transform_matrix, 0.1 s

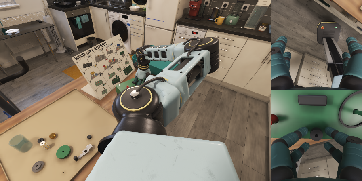R 89 -671 97, 0 0 -100, -73 -69 0, 32, tips 19 -24 131, 19 24 131, -19 24 131, -19 -24 131. L 328 226 344, 0 0 -100, 0 -100 0, 112, tips 19 66 131, 19 -66 131, -19 -66 131, -19 66 131. Base. Head -83 44. Camera 61 -83 623, 9 -71 -69, -99 -12 0
right matrix: 0.685 -0.728 -0.002 0.089 -0.728 -0.685 -0.002 -0.671 0.000 0.003 -1.000 0.097; gripper: 0.032; thumb: 0.019 -0.024 0.131; index: 0.019 0.024 0.131; middle: -0.019 0.024 0.131; ring: -0.019 -0.024 0.131
left matrix: 1.000 0.001 -0.001 0.328 0.001 -1.000 0.000 0.226 -0.001 0.000 -1.000 0.344; gripper: 0.112; thumb: 0.019 0.066 0.131; index: 0.019 -0.066 0.131; middle: -0.019 -0.066 0.131; ring: -0.019 0.066 0.131
base: 0.000 0.000 0.000
head: -1.450 0.767

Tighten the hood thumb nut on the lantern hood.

right matrix: 0.992 -0.126 -0.001 0.082 -0.126 -0.992 -0.002 -0.677 -0.001 0.002 -1.000 0.097; index: 0.019 0.024 0.130
left matrix: 1.000 0.001 0.000 0.328 0.001 -1.000 0.000 0.226 0.000 0.000 -1.000 0.344
head: -1.448 0.766
